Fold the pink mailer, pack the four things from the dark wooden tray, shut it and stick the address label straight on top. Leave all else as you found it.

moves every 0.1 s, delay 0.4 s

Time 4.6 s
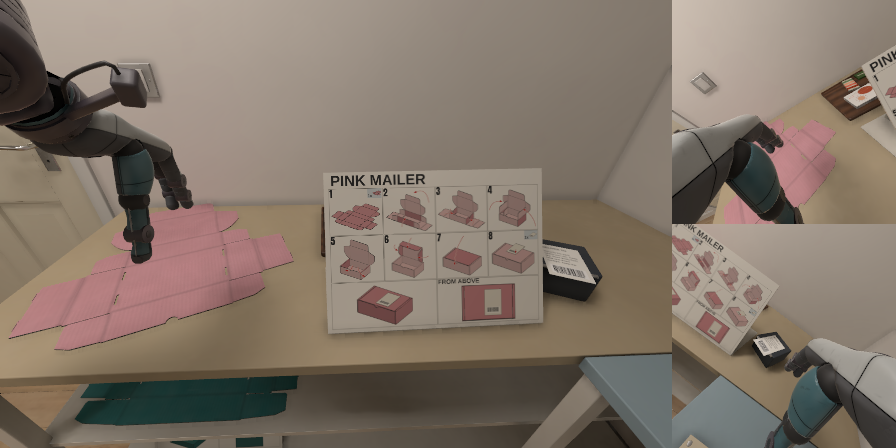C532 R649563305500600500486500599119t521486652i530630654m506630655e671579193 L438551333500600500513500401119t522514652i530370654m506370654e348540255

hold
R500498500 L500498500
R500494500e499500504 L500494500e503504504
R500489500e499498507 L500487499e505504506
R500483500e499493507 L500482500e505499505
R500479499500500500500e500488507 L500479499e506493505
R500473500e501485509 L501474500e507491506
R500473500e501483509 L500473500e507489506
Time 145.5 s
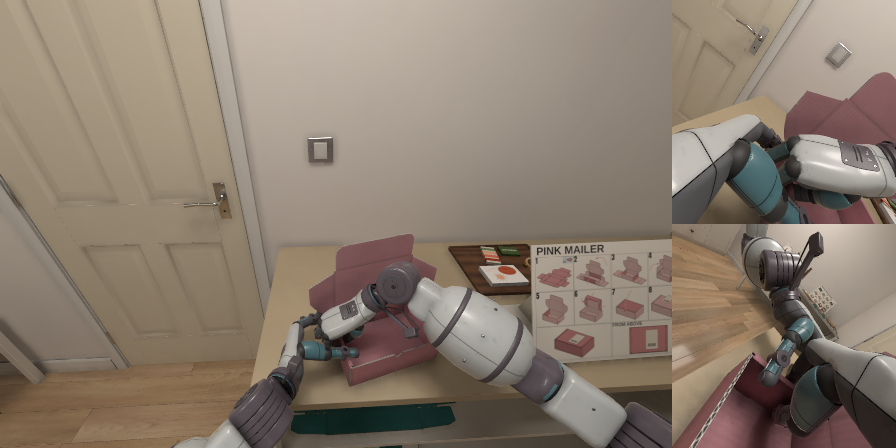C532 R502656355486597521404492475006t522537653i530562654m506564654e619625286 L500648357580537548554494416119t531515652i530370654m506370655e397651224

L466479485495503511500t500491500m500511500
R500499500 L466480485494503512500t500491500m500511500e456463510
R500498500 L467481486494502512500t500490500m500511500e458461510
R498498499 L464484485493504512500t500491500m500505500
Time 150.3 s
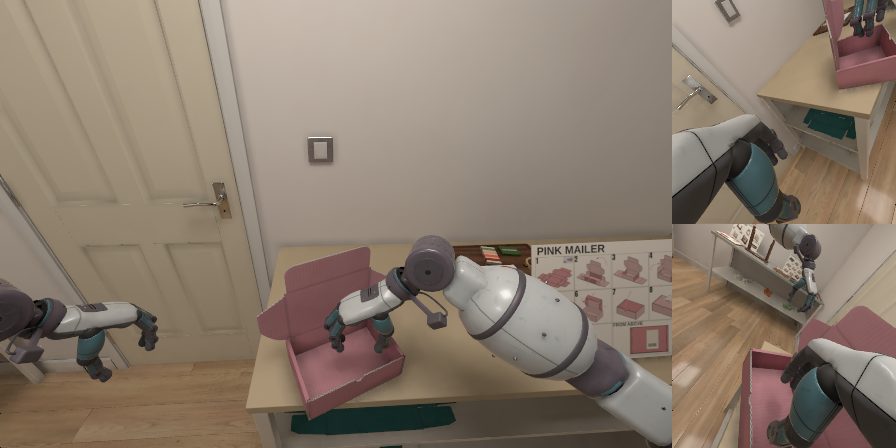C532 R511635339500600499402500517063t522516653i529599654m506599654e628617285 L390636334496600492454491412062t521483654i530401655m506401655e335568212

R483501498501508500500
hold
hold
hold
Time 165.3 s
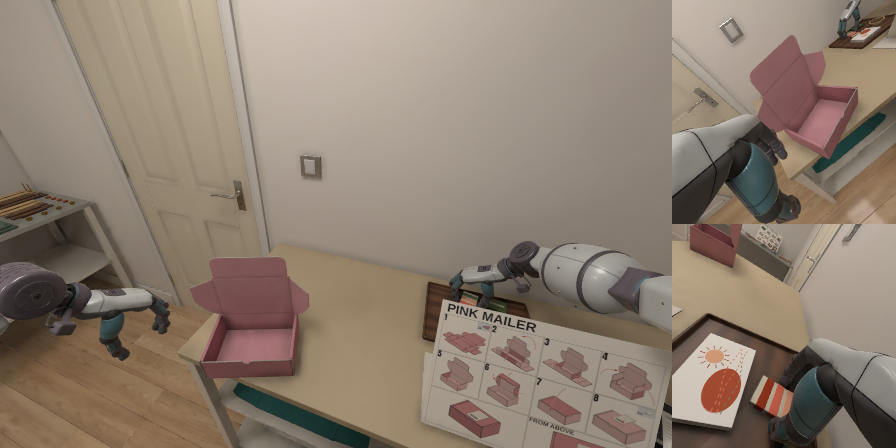C532 R619681414500600500418500557051t521520654i530592655m506591654e642579302 L388640348497600493454492412062t521483654i530401655m506401655e338585223

Rt500507498i500497499m500497499
Rt501511498i500496499m500496499
Rt501513498i500494499
Rt501511499
Rm500496499
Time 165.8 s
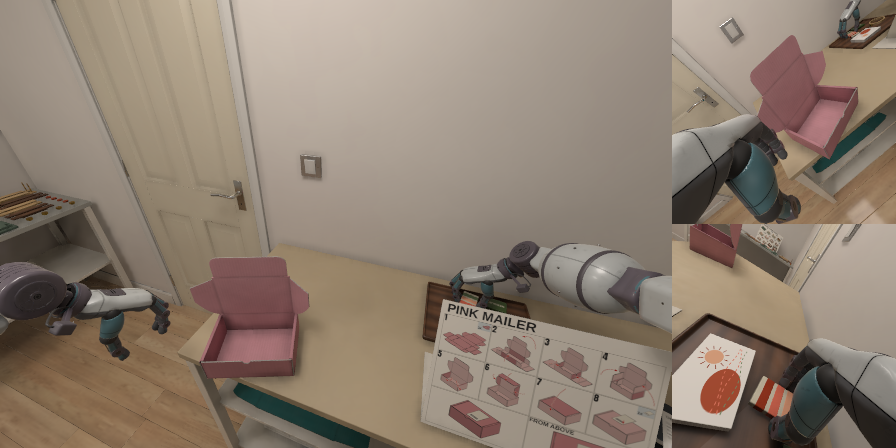C532 R619681414500600500418500557048t521520654i529588655m506589655e642579302 L388640348497600493454492412062t521483654i530401655m506401655e338585223

R500499500
R500491500
R501471500
R499453500e514473492
R492447498500499500500e514469492
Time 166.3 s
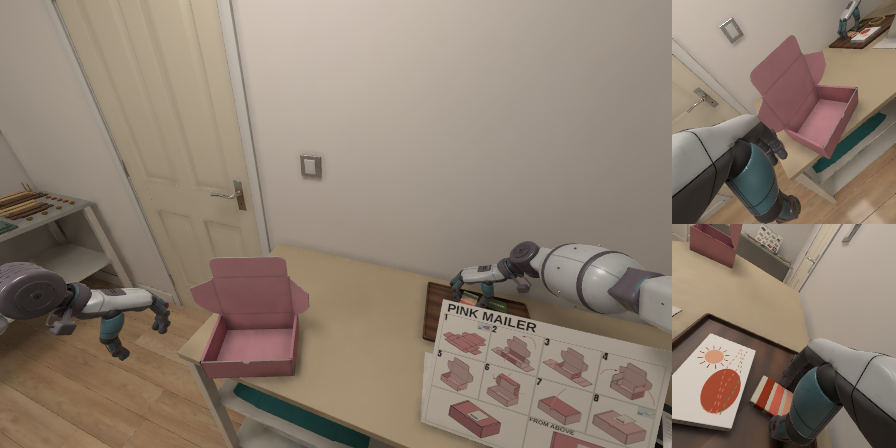C532 R618681414500600500418500557046t522522653i530588655m506589654e642579302 L388640348497600492454492412062t521483654i530401655m506401655e338585223

R482452496500498500500e512474493
R468467494499498500500e508483496
R456479495499497501500e502488500
R448491493499496501500e497493505
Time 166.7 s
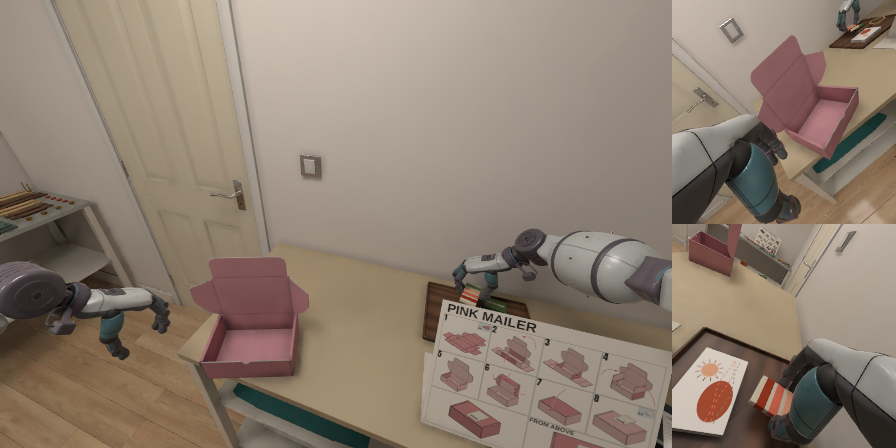C532 R618667414500600501418500557046t522523653i530588655m506589654e646573300 L388640348496600493454492412062t521483654i530401655m506401655e338585223

R446496493500496500500e495496507
R445500491500496500500e493498509
R446499491500496501500e492498510
R446499489500496501500e491497511
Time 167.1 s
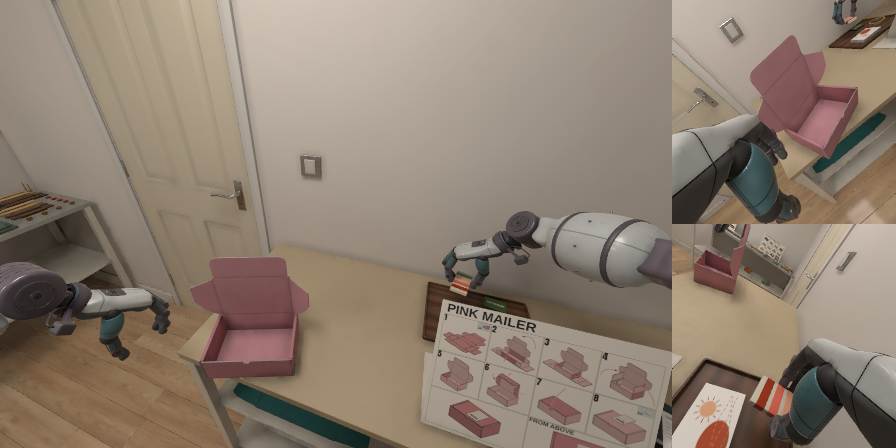C532 R603654412500600500416500554046t522523653i530588655m506589654e650564298 L388640348497600493454492412062t521483654i530401655m506401655e338585223

R447501488500497500500e491498511
R447500486500497500500e490498511
R447500485500496501500e489497512
R448499484500496501500
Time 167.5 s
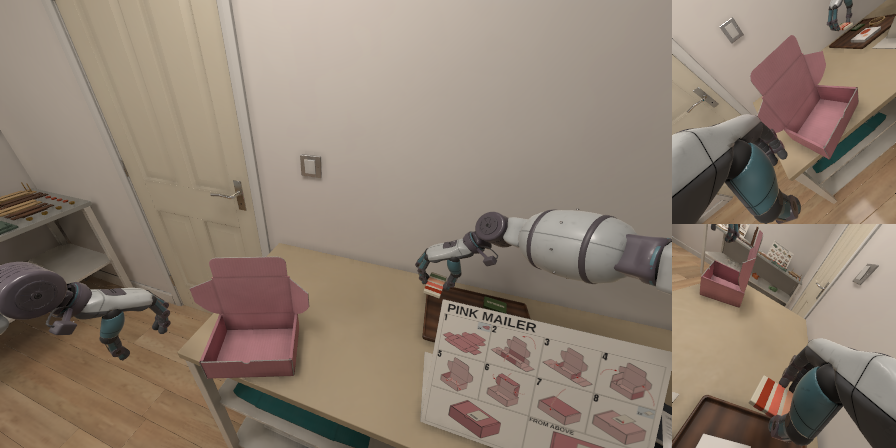C532 R577654407500600500412500548046t522523653i530588655m506589654e646562302 L388640348496600492454492412062t521483654i530401655m506401655e338585223

R448501483499496500500
R447500483500496500500e484497516
R448500483500496501500e483495517
R450500480500496501500t499510499
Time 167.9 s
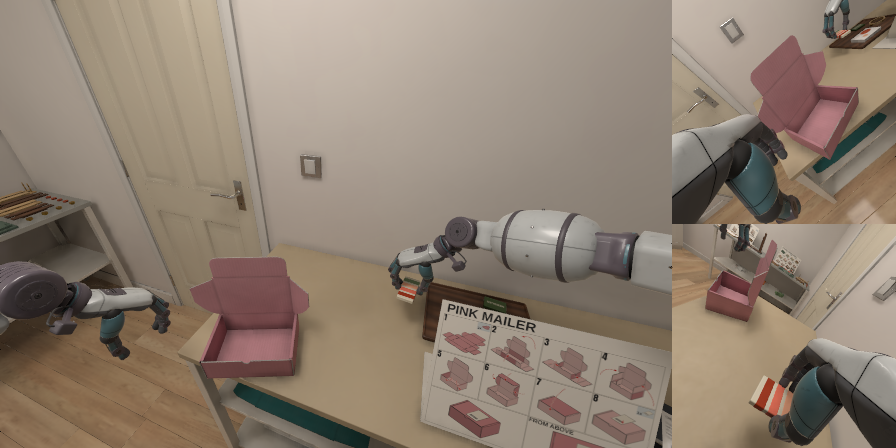C532 R558654402500600501410500545046t522523653i530588655m506589654e643561306 L388640348496600493454492412062t521483654i530401655m506401655e338585223

R452500476500496500500
R460500467500496500500
R469500459500496501500e498493502
R475500453500496501500
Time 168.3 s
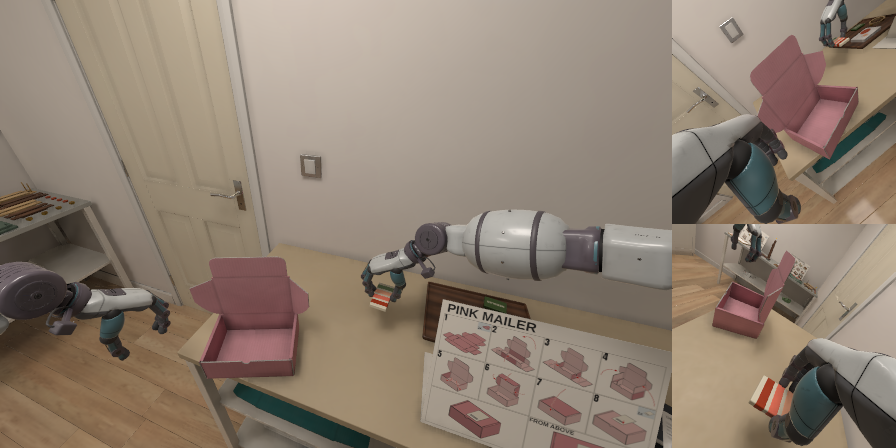C532 R535654395500600500408500539046t522523653i530588655m506589654e636559312 L388640348496600492454492412062t521483654i530401655m506401655e338585223

R475499453500496500500
R470501456499496500500
R462500461499496500500e486499511
R457501465499496500500e479500516
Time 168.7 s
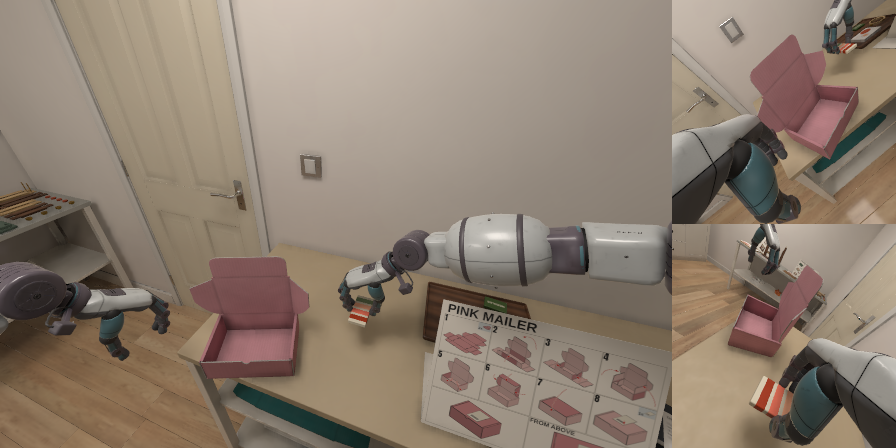C532 R520654380500600500406500534046t521522653i530588655m506589654e632557316 L388640348497600492454492412062t521483654i530401655m506401655e338585223

R454500470500496500500e474503518
R452502477500496500500e468507521
R448501487500496501500e461507524
R447503498499496501500t501510499e455507525
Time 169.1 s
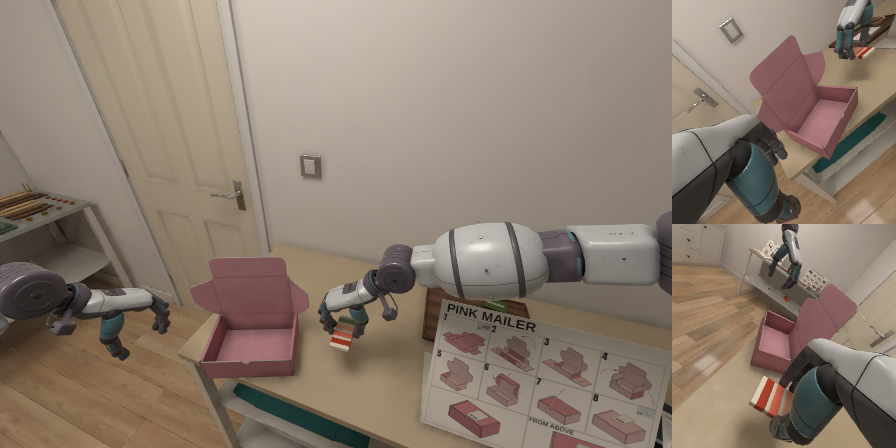C532 R503654360500600500404500528046t521522653i530588655m506589654e627556320 L388640348496600493454492412062t521483654i530401655m506401655e338585223

R446502506500496501500e452506524
R446502512500496500500e450505521
R447503513500496500500e449507519
R447502514500497501500e450506516
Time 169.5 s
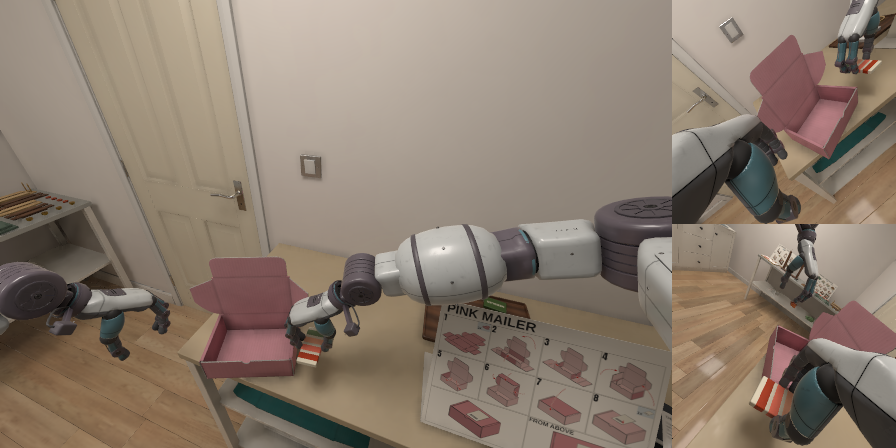C532 R484654354500600500403500523046t521522653i530588655m506589654e616558327 L388640348496600492454492412062t521483654i530401655m506401655e338585223

R450503513501497501500e451507513
R458501512501497501500
R470501509
R485502504
